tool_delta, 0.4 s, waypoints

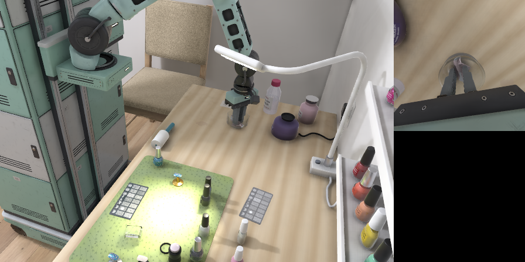R 185 652 981, -1 100 0, -83 0 -56, 16. Camera 674, 3 59 81, 100 -5 0

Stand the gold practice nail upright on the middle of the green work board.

R500500464
